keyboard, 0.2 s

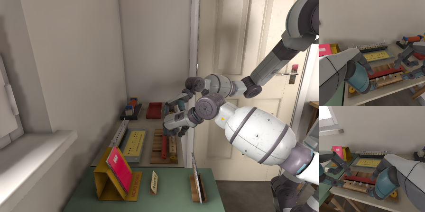R 66 405 868, -3 78 -62, -100 0 4, 13, tips 21 35 153, 23 82 155, 8 54 93. L 59 402 746, 2 86 51, 100 1 -5, 13, tips 22 -35 153, 23 -82 155, 8 -54 93. Base. Camera 485, -1 34 94, 100 2 0

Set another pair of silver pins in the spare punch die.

R> a7 f13 s10 x1 thumb 0 1 0 L> a6 f14 w10 x2 thumb 0 -2 0 index 0 2 0
